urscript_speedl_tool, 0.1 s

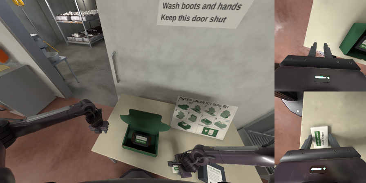R 273 802 78, 0 100 0, -9 0 100, 56. L -248 678 266, 0 100 0, 100 0 0, 24. Base. Head 0 45. Camera 819, 0 71 71, 100 0 0

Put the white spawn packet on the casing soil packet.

speedl(in_tool([-0.002, -0.001, -0.006, 0.00, 0.00, 0.00]), a=5) # right
rq_move(131) # right
speedl(in_tool([0.000, 0.000, 0.000, 0.00, 0.00, 0.00]), a=5) # left
rq_move(199) # left
set_base([0.000, 0.000, 0.00])
set_head([0.00, 0.00])
